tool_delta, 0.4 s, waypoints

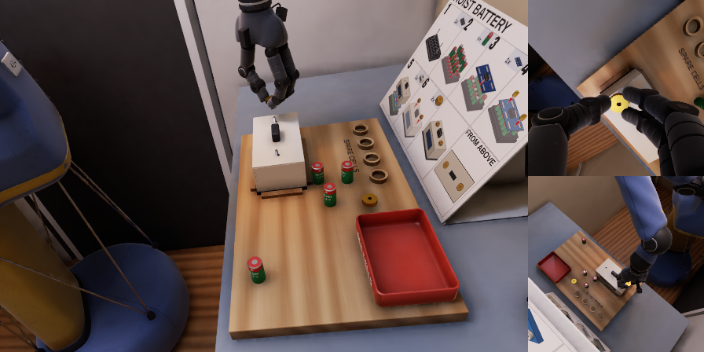R -42 365 702, 0 100 0, 76 0 -65, 13, tips 0 -18 176, 15 18 177, -15 19 177. Base. Camera 515, -9 64 76, 99 15 0

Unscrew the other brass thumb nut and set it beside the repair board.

R528474517500500583487t500505498i500496499m500496499 B500500500
